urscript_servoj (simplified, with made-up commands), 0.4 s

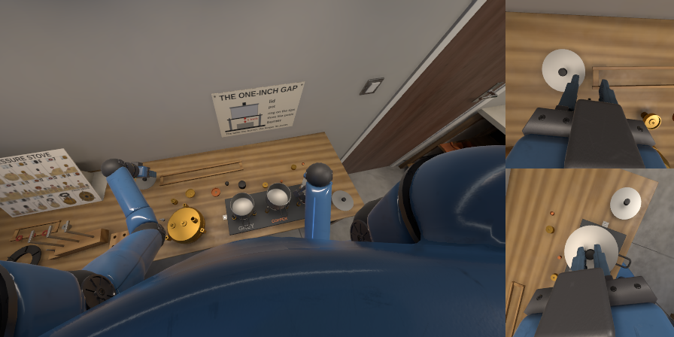R joints 13 -18 142 -20 -105 40, 330 -346 203, 22 -38 -90, -87 -49 0, 18. L joints 26 22 76 13 -81 -37, 598 418 91, 35 -7 -93, -18 -98 1, 40. Torso joints 830. Base. Camera 96 -15 859, 48 -11 -87, -22 -98 0
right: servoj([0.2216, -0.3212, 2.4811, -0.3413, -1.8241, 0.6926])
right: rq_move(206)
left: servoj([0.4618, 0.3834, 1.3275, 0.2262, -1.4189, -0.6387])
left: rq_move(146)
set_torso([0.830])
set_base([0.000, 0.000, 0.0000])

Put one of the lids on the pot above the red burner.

right: servoj([0.2233, -0.3208, 2.4801, -0.3408, -1.8231, 0.6908])
right: rq_move(254)
left: servoj([0.5196, 0.5428, 0.9969, 0.1922, -1.2442, -0.5733])
set_base([0.000, 0.000, 0.0002])
